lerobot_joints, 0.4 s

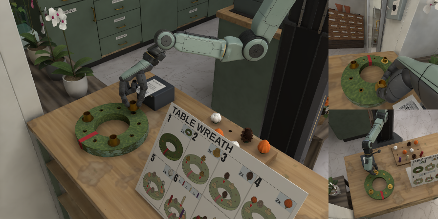R joints 35 16 89 18 -64 12, 646 -270 82, 27 32 -91, 76 -64 0, 11, tips 20 36 148, 21 78 150, 8 54 76, -14 52 68. Torso joints 781. Camera 1199 553 810, -51 -60 -61, -75 66 -1
{"j1.pos": 35.0, "j2.pos": 15.6, "j3.pos": 88.7, "j4.pos": 18.1, "j5.pos": -64.4, "j6.pos": 11.8, "grip.pos": 9, "thumb_x.pos": 19.8, "thumb_y.pos": 36.0, "thumb_z.pos": 148.4, "index_x.pos": 20.8, "index_y.pos": 77.5, "index_z.pos": 149.8, "middle_x.pos": 8.3, "middle_y.pos": 54.3, "middle_z.pos": 75.6, "ring_x.pos": -13.6, "ring_y.pos": 51.7, "ring_z.pos": 67.7, "t1.pos": 781.3}

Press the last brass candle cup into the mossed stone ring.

{"j1.pos": 34.9, "j2.pos": 15.5, "j3.pos": 87.1, "j4.pos": 18.3, "j5.pos": -62.9, "j6.pos": 11.3, "grip.pos": 0, "thumb_x.pos": 22.2, "thumb_y.pos": 52.4, "thumb_z.pos": 144.3, "index_x.pos": 22.6, "index_y.pos": 62.4, "index_z.pos": 145.8, "middle_x.pos": 8.3, "middle_y.pos": 53.8, "middle_z.pos": 75.9, "ring_x.pos": -13.6, "ring_y.pos": 51.8, "ring_z.pos": 67.7, "t1.pos": 781.3}
